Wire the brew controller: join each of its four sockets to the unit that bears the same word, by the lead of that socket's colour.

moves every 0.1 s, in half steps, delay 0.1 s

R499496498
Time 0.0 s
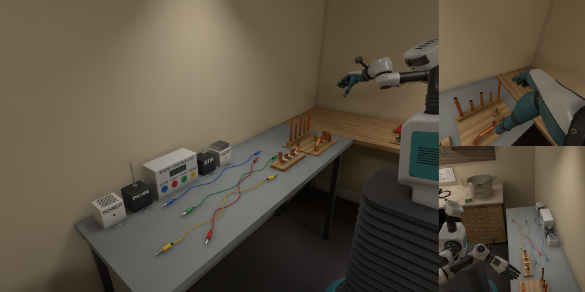C524 R655579599452584527512475596096t515488623i521606624m504606625r487607622l472604602e754556541

hold
Ri501500500r500489501l500498501
Ri502500500m501500500r500458494l502476507
Rm502500500r502437467l506446496
Rm502500500r503449447l507439468
Ri501500500r502476456l505461455
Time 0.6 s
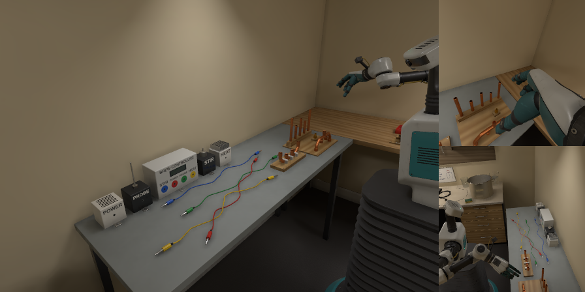C524 R655579599452584527512476596096t515488623i523605624m505606625r488563614l474577609e754556541

Rr501496479l501489465
Rl500501483
Rt500501500i500499500m500499500r500501495
R497498497t500512501i500485501m500488500l501500497
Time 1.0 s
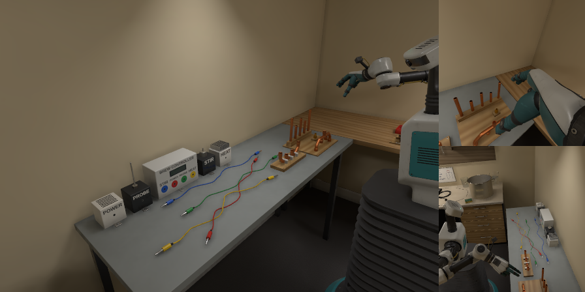C524 R655579599452584527512476596096t515488623i524605624m506606625r490539570l478539563e754556541

R497502497i500485501
R499502496t500514501i500487500m500488500
Rt500512500i500489500m500488500
Rt500513500i500488500m500488500
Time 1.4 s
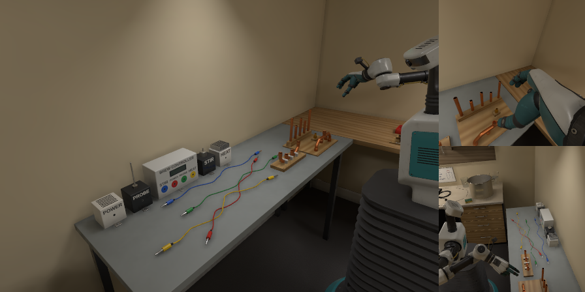C524 R655580599452584527512476596077t515500624i524590625m506594625r490540566l479539560e754557542

R497496497t500513500i500488500m500488500
Rt500510500i500495500m500490500
Rt500503500i500497500m500495500
R499496498t500502500m500496500
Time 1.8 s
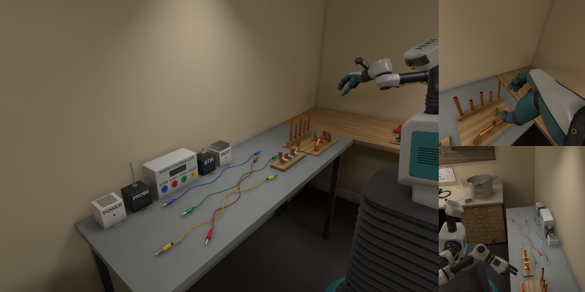C524 R655580599452584527512476596048t515515624i524577625m506580625r490540566l479539560e754557542

Rt500503499i500496499m500497499l500500499
Rt500500499i500499500m500499500 B500500502
Rt501511498i500494499m500494498r500500498l500500498 B502500507
Rt500500501i500501500m501500500r500500501l500500501 B503501515
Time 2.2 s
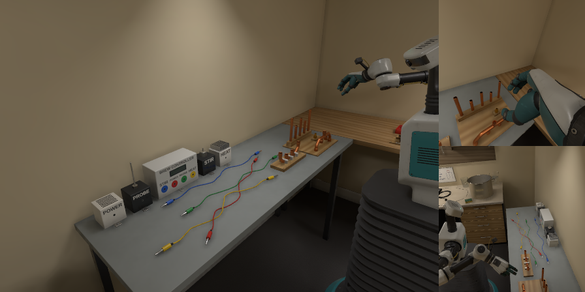C524 R655580599452584527512476596042t515518624i524574625m506576625r490540566l479539559e754557542

Rm500501500r500500501l500500501 B505502523
Rt499495501m500503501r500500501 B507503530
B508503536
Rt500499500 B509503544
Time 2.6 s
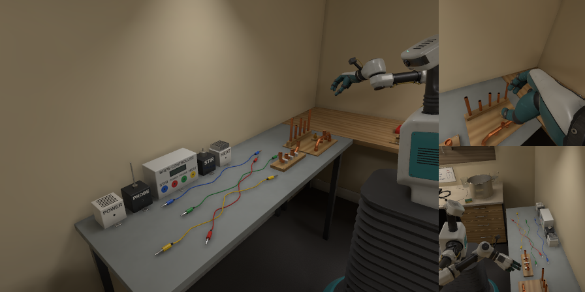C524 R644580599450583524506475597041t515519625i524575625m506575625r490540566l478539560e746557547

B511504551
B513504556
B514505562
B514505567
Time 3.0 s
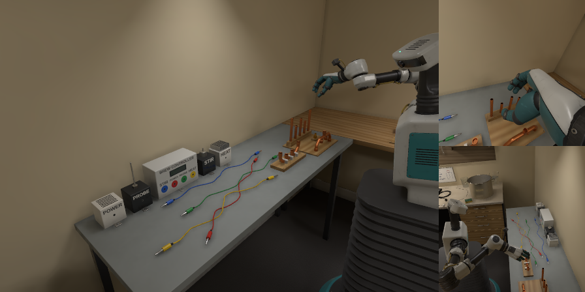C524 R618580595447583517492476597043t515518625i524575625m506576625r490540566l478539560e727557559

B515506572
B516506576
B517507579
B518507581
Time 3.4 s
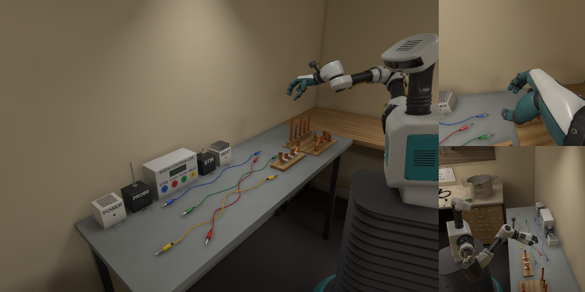C524 R583580583445584505472476593043t515518625i524575625m506576625r490540566l478539560e696557570

B518507583
B518507586
B518507585
B519507585
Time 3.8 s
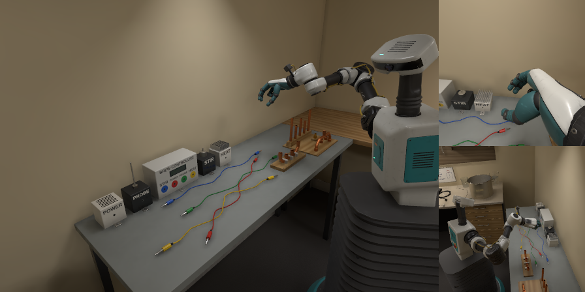C524 R545580559446584492450476583043t515518625i524575625m506576625r490540566l478539560e658557575

B518507584
B518507584
B518507582
B517507579
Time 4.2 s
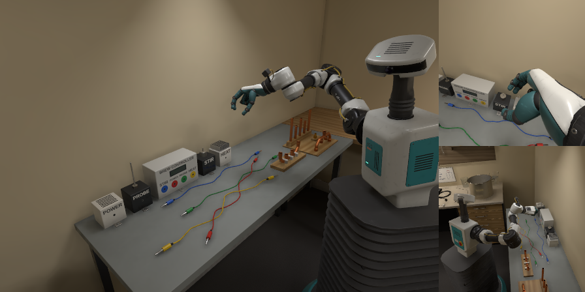C524 R513580526450584478431476568043t515518625i524575625m506576625r490540566l478539560e619557570

B516507575
B515506571
B515505567
B514505563
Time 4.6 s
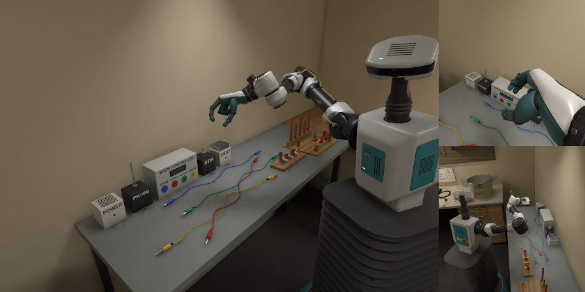C524 R493580491456584468417476550043t515518625i524575625m506576625r490540566l478539560e587557557

B512505557
B511504551
B510503544
B508503537
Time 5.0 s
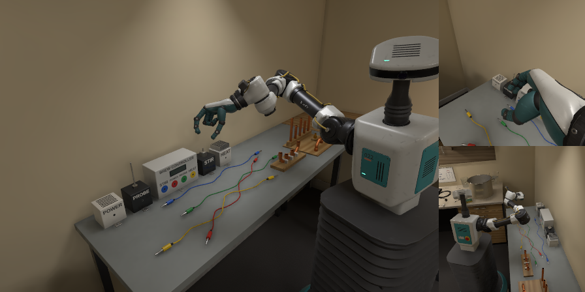C524 R483580461462584460410476535043t515518625i524575625m506576625r490540566l478539560e564557542

B506502531
B505502523
B503501515
B502501508
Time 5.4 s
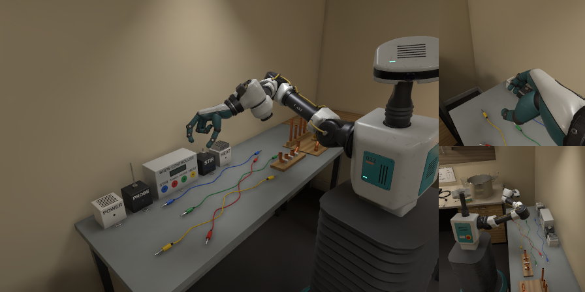C524 R480580444466584457407476527043t515518625i524575625m506576625r490540566l478539560e553557533

hold
hold
hold
hold
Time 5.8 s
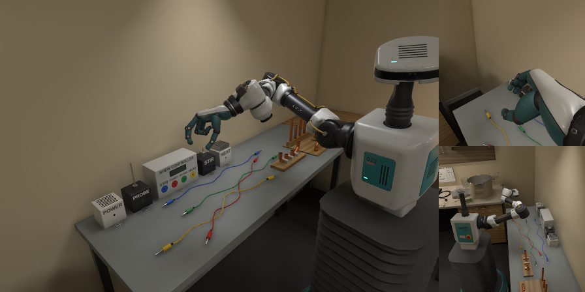C524 R480580442466584456406476525043t515518625i524575625m506576625r490540566l478539560e551557532

R501494496501498502500
R498490493505496506500
R496486493505492510500
R493482490509490513500
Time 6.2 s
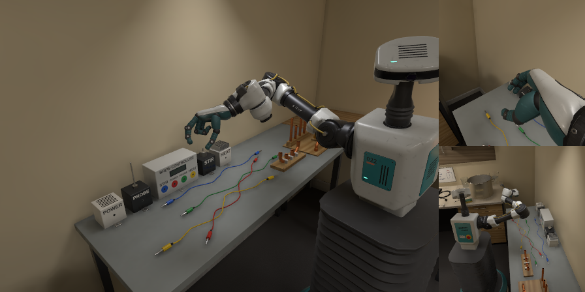C524 R479580441466584457406474524043t515518625i524575625m506576625r490540566l478539560e551556531

R491480489510486515500
R487476486515484521500
R486474483518482524500
R487472480521478527500
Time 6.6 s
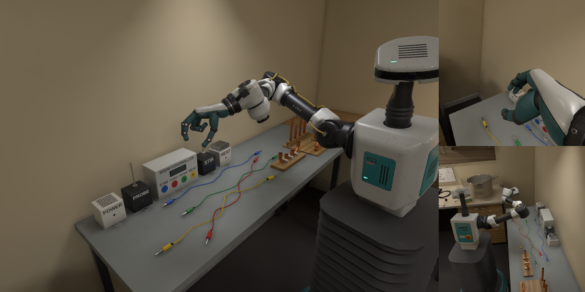C524 R477577440460583460408462513043t515518625i524575625m506576625r490540566l478539560e551556531

R488470478524476532500
R488470476529474536500
R489472474534472539500
R490472470540470543500
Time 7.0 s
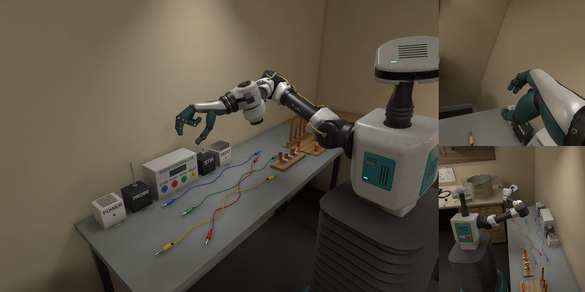C524 R473571436449580467418443490043t515518625i524575625m506576625r490540566l478539560e550555529

R492474469543468546500
R495478467547468547500
R500484465552466550500
R502492463558464552500
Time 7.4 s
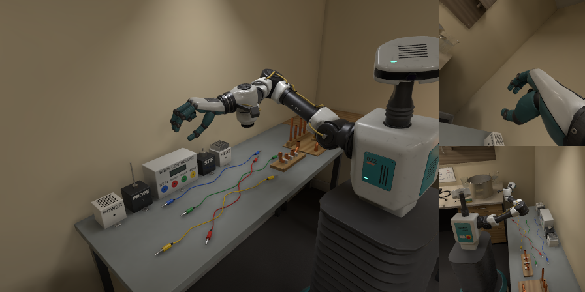C524 R470566430432569477444431454043t515518625i524575625m506576625r490540566l478539560e548553527

R505500460563464556500
R507508460566464559500
R511520462570462560500
R512532464574460561500
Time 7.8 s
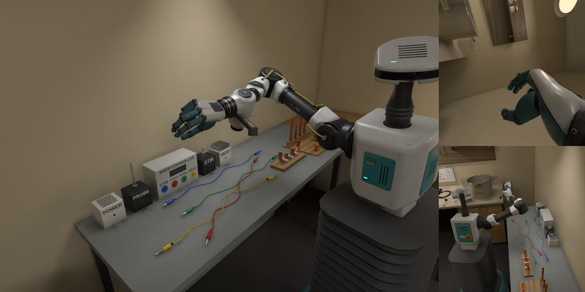C524 R470566423413547484486446417043t515518625i524575625m506576625r490540566l478539560e546552525

R512544466578460562500
R513556470580460561500
R513566477582458561500
R512578487587456560500
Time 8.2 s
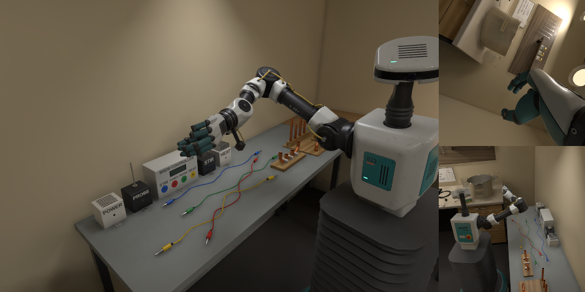C524 R471574416404517476524500403043t515518625i524575625m506576625r490540566l478539560e544551521

R509588496589454561500
R506596508590454557500
R503600520589452553500
R499604531589452551500
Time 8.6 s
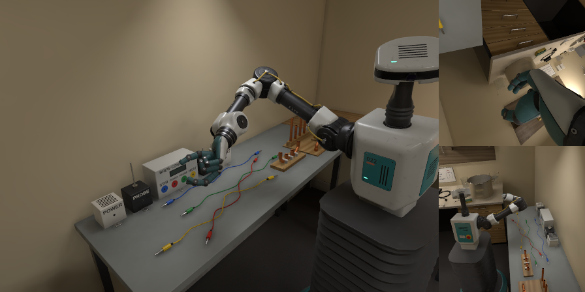C524 R473592414413500451536567435043t515518625i524575625m506576625r490540566l478539560e541550518

R496604543589452546500
R490600555589452545500
R485598566590452541500
R480590575588454534500
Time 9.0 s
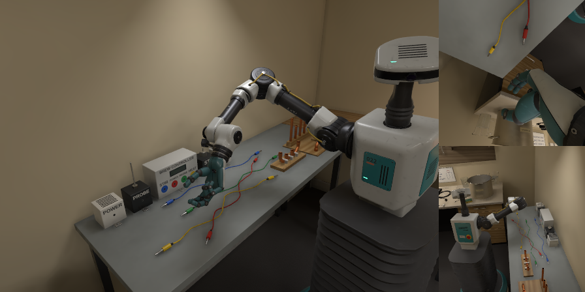C524 R472614421434512426518598501043t515518625i524575625m506576625r490540566l478539560e538551515

R477582585587456529500
R474570590584458526500
R471558594581462523500
R468546595580464519500
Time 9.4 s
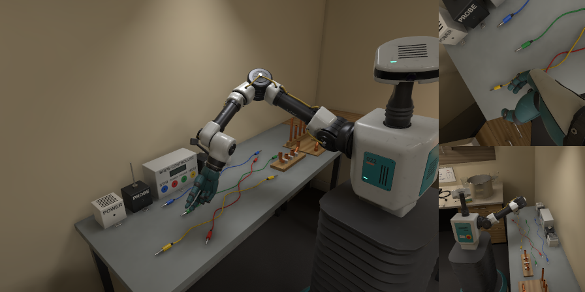C524 R468633439452546425486580558043t515518625i524575625m506576625r490540566l478539560e535551512

R469536593577468516500
R468524591573470513500
R469516587568474511500
R468506580562478510500
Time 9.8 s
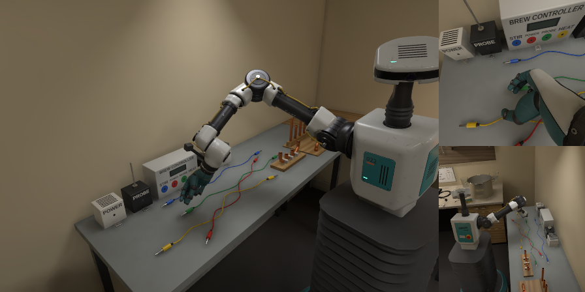C524 R461644459461576448461537584043t515518625i524575625m506576625r490540566l478539560e533551509

R473500571556480508500
R475494566552484507500
R479490557546486505500
R480488546541490503500
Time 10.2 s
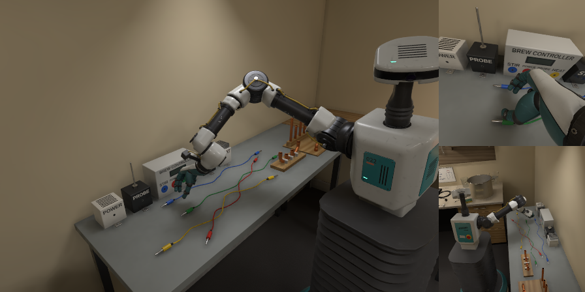C524 R455645476463590477447500585043t515518625i524575625m506576625r490540566l478539560e531552507

R484488539532492503500
R489488530526494503500
R493488523520496502500
R496492515514496502500
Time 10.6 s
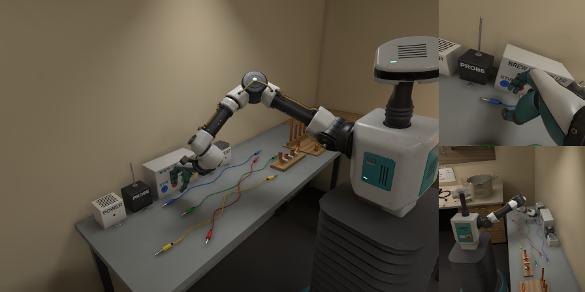C524 R451644485462592497442478578043t515518625i524575625m506576625r490540566l478539560e530552505

R498494508
hold
hold
hold
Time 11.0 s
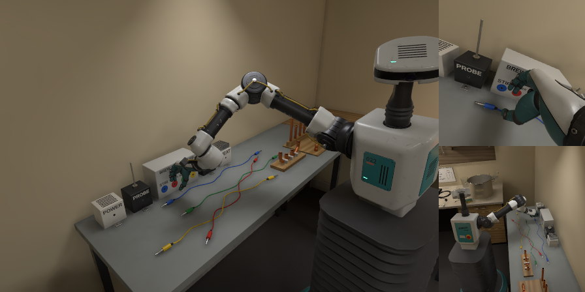C524 R450643488461592502440473576043t515518625i524575625m506576625r490540566l478539560e530552504

hold
hold
R505494497
R507492498
R505492497
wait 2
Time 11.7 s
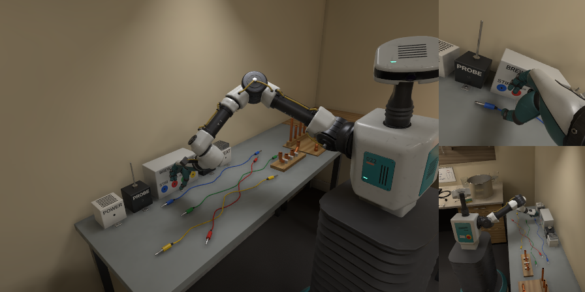C524 R450642487461592502440473576043t515518625i524575625m506576625r490540566l478539560e530552505

hold
R504520499
R504542499502500499500
R502548501
R502536501500500500500
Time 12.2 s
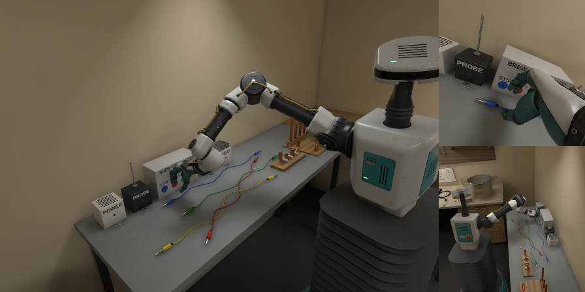C524 R450647487461592502440473576043t515518625i524575625m506576625r490540566l478539560e528553501

R504520501
hold
hold
hold
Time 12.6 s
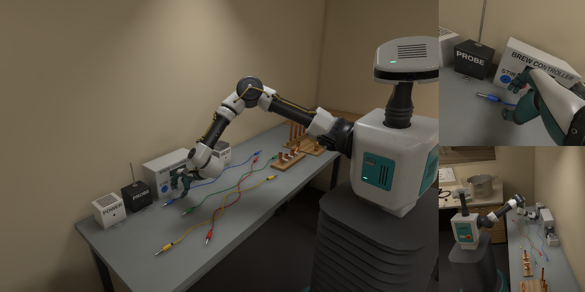C524 R450653487461592502440473576043t515518625i524575625m506576625r490540566l478539560e525555497

hold
R490498499500500485500t500505500i500496501m500495500
R478502498498500470500
R466508496495498461500i500496500
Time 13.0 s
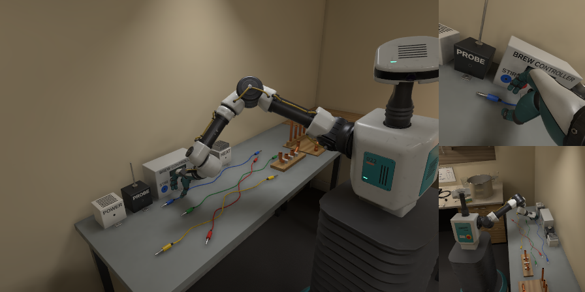C524 R449653487467595502439477576038t515520625i524574626m506573625r490540566l478539560e525555497

R464516494493498458500t501510498i500496499m500496499r500500499l500500499
R470518496495498467500t500503500m500499500
R481520494497496480500t500499500i501500500r500501500l501500500
R495514496498498491500i500501501r500500501
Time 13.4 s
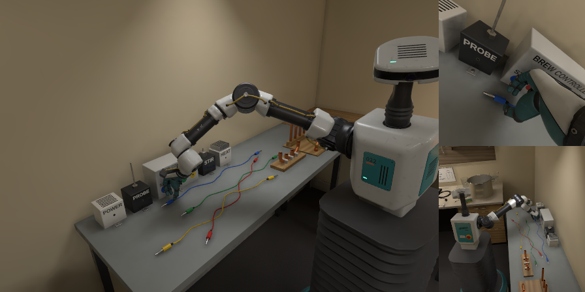C524 R443657486492600499435496576027t515527624i524569625m506569625r490540565l478539559e521559492

hold
R504498501m500502500
Rm500502501
Rm500503501
R504498501
R503504503499498498500m501502500
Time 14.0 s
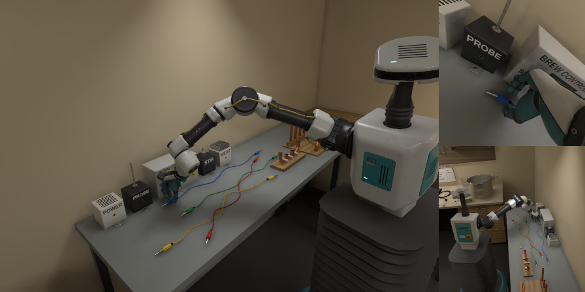C524 R442659486494600498434497575032t515523624i524570626m506570626r490540566l479539560e520561490

R503508503m501502500
R503508503
R502492499m500503500
Rm500504500
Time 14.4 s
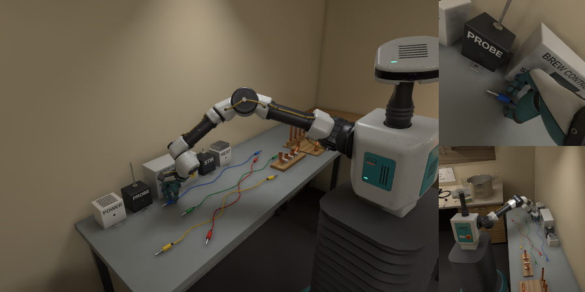C524 R442661486495600498434498575031t515523624i524570626m507569625r490540566l479539560e520562490

hold
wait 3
R499492502t500505500i500493499m500496500
R496492501498500501500
R496494501i500494500m500496500
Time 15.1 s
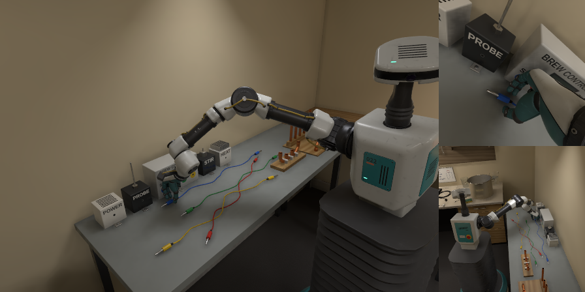C524 R442660486495600498434498575030t515524624i524569626m507569625r490540566l479539560e520562490

R500500500t500504500i500496500m500496500
R502500501t500504500i500496500m500496500
Rt500504500i500495500m500496500
Rt500504500i500495500m500496500
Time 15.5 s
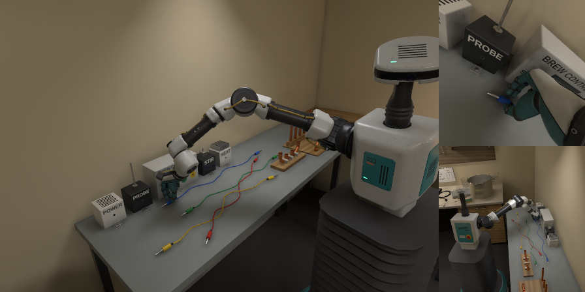C524 R441660486495600497434499575017t515530624i524562625m506562625r490540566l479539560e520562490

Rt500504500i500495500m500496500
Rt500504500i500495500m500496500
Rt500504500i500495500m500496500
Rt499504500i500495500m500496500
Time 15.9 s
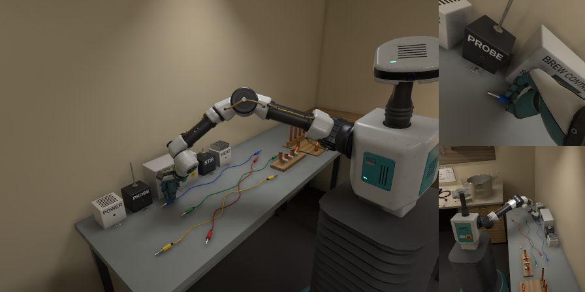C524 R441660486495600497433499575007t516534624i524556626m506557625r490540566l479539560e520562490

Rt499499500i500499500m500495500
Rt500504499i499497499m500499499r500500499
Rt501509497i499496498m500498498r500500498l500500498
Rr500500497
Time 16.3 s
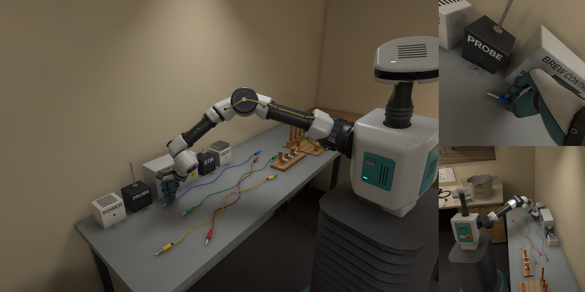C524 R441660486495600497434499575004t515534625i524553626m507554626r490540566l479539560e520562490

Rm499497499r500500497l500500497
Rt500505499
Rt500501500i500499500m500499500r500500501l500500501
R504496499t500497500i500502500m501501499
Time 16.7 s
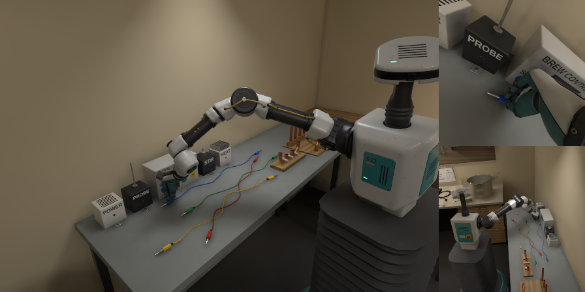C524 R441660486495600497433499575000t515538624i524552625m506555625r490540563l479539557e520562490

R504494499t500496500i500504500m501504500r500500502
R504490499t500494500i500506500m500506500
R509472498502500507500t500483500i500518500m500516500r500500501l500500501
R517458499504500516500t500484500i500519500m500517500
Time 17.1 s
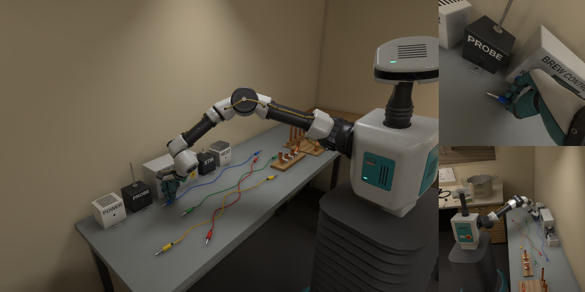C524 R441659486495600497434499575008t515534624i524555625m507558625r490540565l479539558e520562490

R528458504505502526500i500517500
R535468508506502537500i500508500
R534476506507502542500
R531488501505500535500
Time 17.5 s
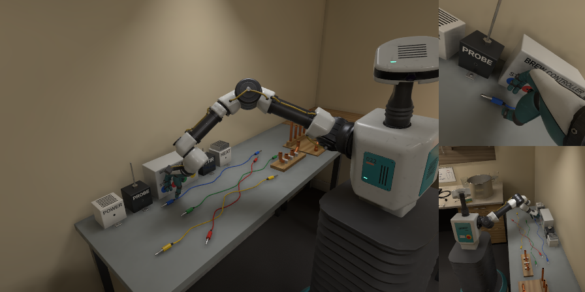C524 R445652487478598500435485575041t515519624i524575625m507575625r490540566l478539559e524555496

R524496497502500523500
R515500498
hold
hold
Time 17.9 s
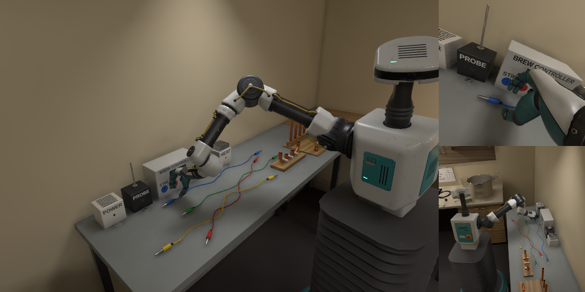C524 R449651487461592502439473575042t515518624i524575625m507575625r490540566l478539559e526554497

hold
hold
hold
R502494501
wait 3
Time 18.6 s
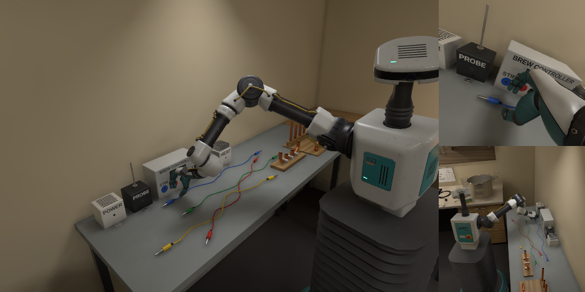C524 R449651487461592502439473575042t515518624i524575625m507575625r490540566l478539559e526554498

R490504499500500485500t500505500i500496500m499495500
R474514497499500468500
R464524494495498459500t500505500i500496500
R467530492493498458500t500504500i500496500m500496500
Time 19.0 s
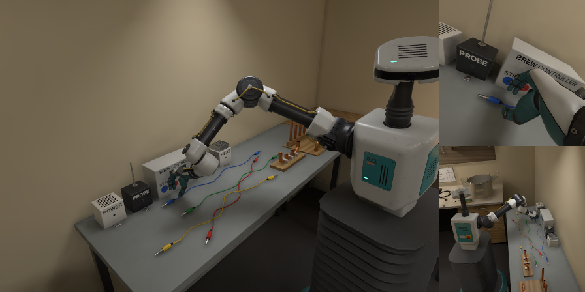C524 R447653487471596502437480575036t515521624i524573625m506572625r490540566l478539559e524555495

R476528495494498469500i500496500m500496500
R489522495497498482500t500503500i500496500m500496500
R501510498498498491500t500503500i500496500m500496500
R504502499t500503500i500496500m500496500
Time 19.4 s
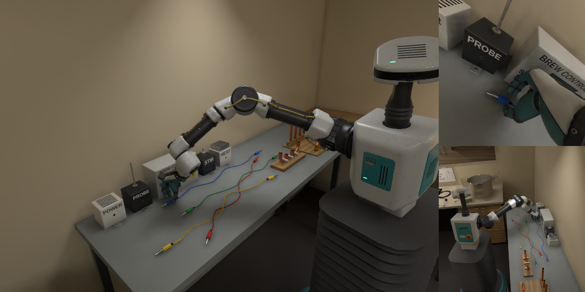C524 R442660486493600498434497575027t515525624i524568625m506567625r490540566l478539559e520561490

Rt500503500i500496500m500496500
Rt500503500i500496500m500496500
Rt500504500i500496500m500496500
Rt500504500i500496500m500496500
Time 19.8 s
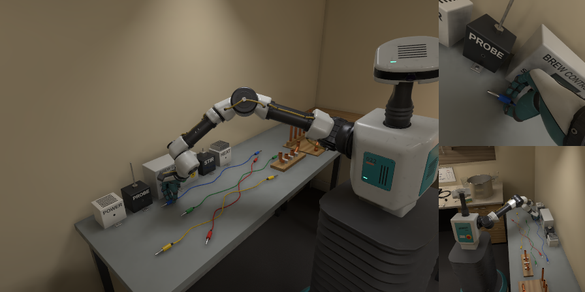C524 R442660486495600498433498574019t515528624i524563625m506562625r490540566l478539559e520562489

Rt500498500i500495500m500496500
Ri500495500m500496500
Ri500495500m500495500
Ri500495500m500495500
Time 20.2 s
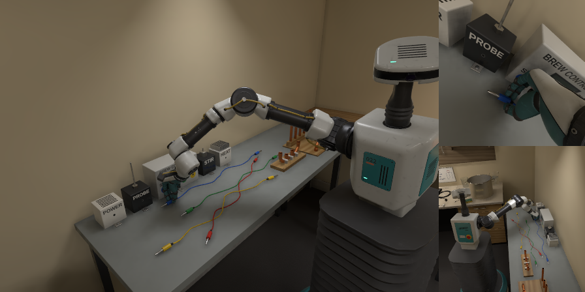C524 R442660486495600498433498574013t515529624i524558625m506557625r490540566l478539559e520562489

Ri500495500m500495500
Rt500502500i500499500m500500499
Rt500508499i499499499m500499499r500500499l501500499
Ri499499499m500499499r500501498l501500498
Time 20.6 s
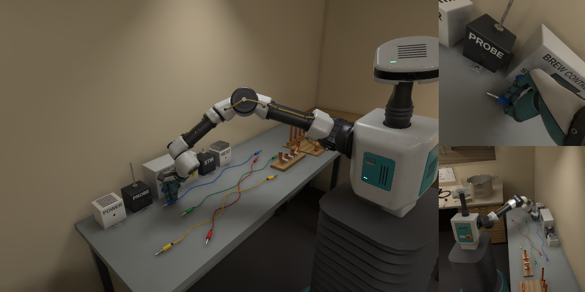C524 R442660486495600498433498574009t515528624i524552626m506552625r490540566l478539559e520562489

Rt500508498i499497499m500497499r500500497l500500497
Rt500506499i499496499m500496499r500500497
Rr500501498l500501498
Rr500501498
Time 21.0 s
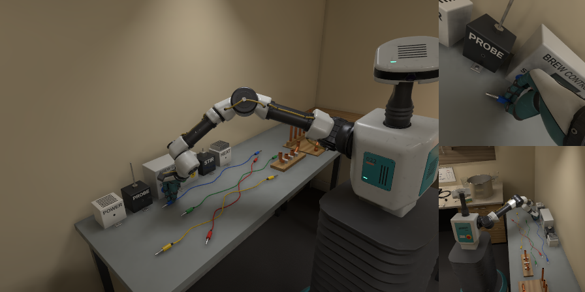C524 R442660486495600498433498574004t515533624i523553625m506552624r490540563l479539557e520562489

R502496499t501506499i499495499m500497499
hold
hold
hold
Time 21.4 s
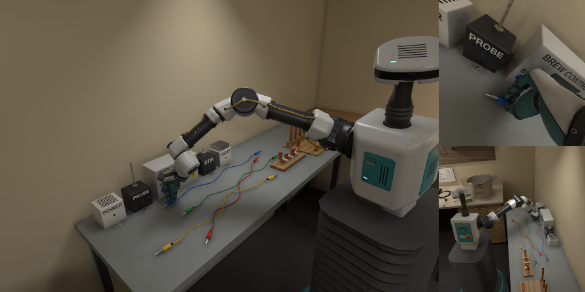C524 R442660486495600498433498574003t515533624i523552626m506551625r490541561l479540555e520562489

R504496499t500504499i500497499m500498499
R504494499t500501500i500499500m500499500
Rt500498500i500502500m500502500
R504488499t500496500i500505500m500504500
